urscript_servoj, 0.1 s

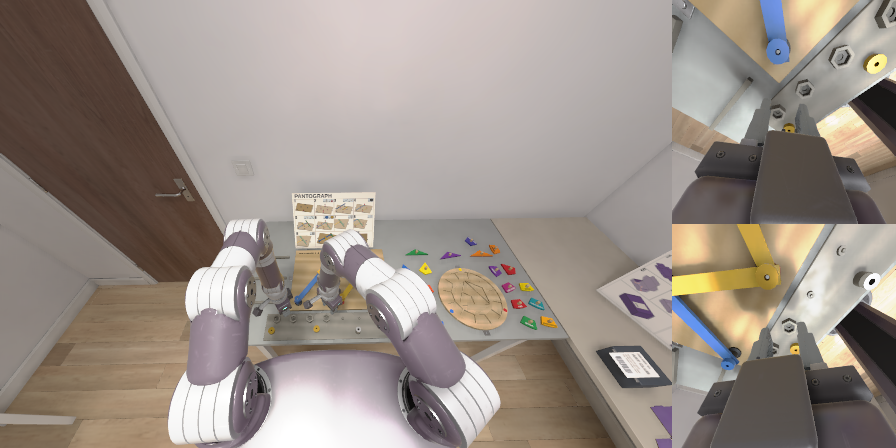R joints -32 62 30 77 -1 10 82, 388 18 77, 1 0 -100, -75 -66 -1, 37. L joints 3 61 31 90 4 -3 -63, 386 205 67, 1 0 -100, -83 -55 -1, 37. Torso joints 895. Base. Camera 23 0 978, 67 -1 -74, -2 -100 0
servoj([-0.5668, 1.0878, 0.5172, 1.3443, -0.0226, 0.1832, 1.4367]) # right
rq_move(154) # right
servoj([0.0454, 1.0683, 0.5364, 1.5715, 0.0710, -0.0469, -1.1042]) # left
rq_move(154) # left
set_torso([0.895])
set_base([0.000, 0.000, 0.0000])

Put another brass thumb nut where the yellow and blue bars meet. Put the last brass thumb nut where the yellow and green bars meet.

servoj([-0.6523, 1.1169, 0.5300, 1.3347, -0.0170, 0.1515, 1.1722]) # right
servoj([0.1268, 1.0467, 0.6270, 1.5775, -0.0385, -0.1206, -0.7372]) # left
set_base([0.000, 0.000, 0.0001])
